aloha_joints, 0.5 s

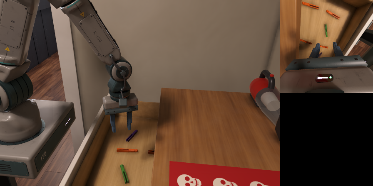R joints 14 19 28 134 -19 30 -84, 405 65 910, 1 -1 -100, -92 -40 0, 44. Torso joints 521. Camera 556 -612 1404, -11 88 -46, 99 13 0
[0.242, 0.338, 0.483, 2.341, -0.336, 0.517, -1.465, 0.40, 0.521]

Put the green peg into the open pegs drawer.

[0.301, 0.273, 0.538, 2.321, -0.251, 0.592, -1.546, 0.40, 0.521]
